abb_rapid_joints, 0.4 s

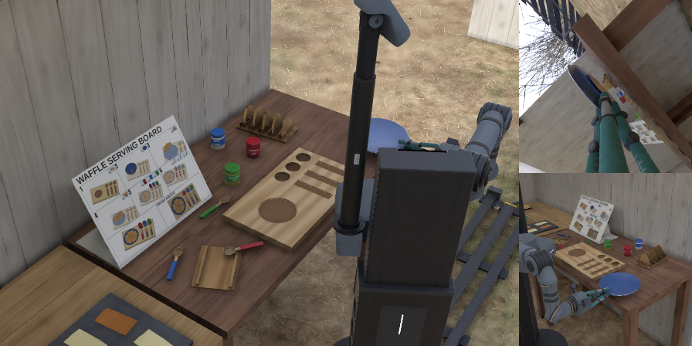R joints 87 -62 82 92 64 101 -116, 536 -51 50, 51 85 -9, -4 -8 -100, 18. Torso joints 743. Base. Camera -1511 322 1468, 79 5 -61, 7 -100 0
MoveAbsJ [86.7,-61.7,81.8,92.4,64.1,101.2,-116.0], vmax, fine, tool0;
g_MoveTo 18.4;
Set_torso [742.7];
Set_base [0.0,0.0,0.0];

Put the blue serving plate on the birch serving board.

MoveAbsJ [87.6,-68.3,78.5,99.3,57.6,104.9,-121.0], vmax, fine, tool0;
g_MoveTo 14.1;
